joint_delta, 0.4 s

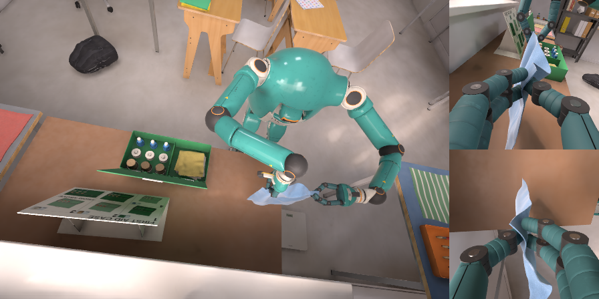R joints 111 52 -57 87 97 -103 -119, 546 -103 283, -1 10 -99, -100 1 1, 0, tips 0 -6 147, 12 5 147, -12 5 148. L joints 68 68 -37 98 -35 48 -151, 542 87 282, 9 -98 -19, -98 -12 16, 0, tips 0 7 146, 12 -4 147, -12 -4 148. Torso joints 392. Base. Camera 798 -401 1028, -45 12 -89, -11 98 18

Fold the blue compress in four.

R496501500503498503499501t500511495i500493497m500490495 L497498500499499500497500t500490495i500507497m500508496 B500500500
